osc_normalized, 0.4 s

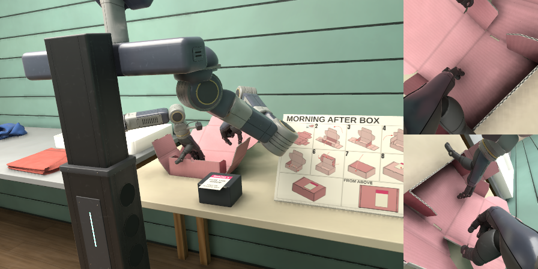R 550 -116 118, 35 -14 -93, 9 99 -11, 17, tips 15 24 124, 16 69 126, 7 44 74, -10 40 66, -21 39 60. L 450 53 32, -36 9 -93, -90 22 37, 96, tips 15 37 106, 21 -130 107, 4 -130 108, -12 -131 104, -31 -125 84. Base. Camera -767 -640 532, 86 44 -25, 43 -90 -8

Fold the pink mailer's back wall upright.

[0.087, -0.023, 0.005, 0.051, -0.164, -0.002, 0.65, 0.000, 0.000, 0.000, 0.000, 0.000, 0.000, 0.000, 0.000, 0.000, 0.000, 0.000, 0.000, 0.000, 0.000, 0.000, -0.001, -0.002, 0.001, 0.000, 0.000, 0.000, -1.00, 0.000, 0.000, 0.000, 0.000, 0.000, 0.000, 0.000, 0.000, 0.000, 0.000, 0.000, 0.000, 0.000, 0.000, 0.000, 0.000, 0.000, 0.000]
